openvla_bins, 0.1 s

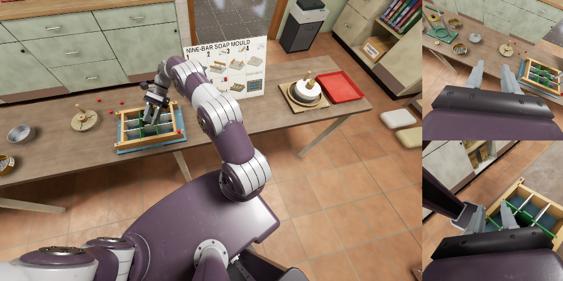R -269 -89 753, -37 92 16, -90 -40 20, 35. L -610 70 395, -40 -36 84, 87 -42 23, 40. Base. Camera 771, 0 -47 -88

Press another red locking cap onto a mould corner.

128 128 128 128 128 128 95 128 128 128 128 128 128 109 144 148 123
